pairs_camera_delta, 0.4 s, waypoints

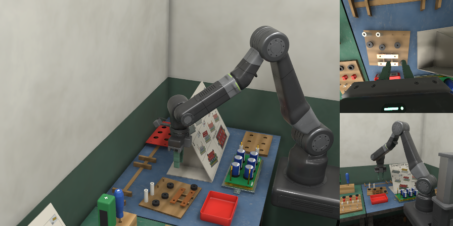R 32 182 1581, -1 90 43, 33 -41 85, 30. Base. Camera 1766, 2 -90 -43

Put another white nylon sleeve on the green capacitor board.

position x=-86 y=+32 z=-9 rotation rx=-0.2 ry=-0.2 rz=+0.3 | base forward=+0 left=+0 turn_left=+0.0
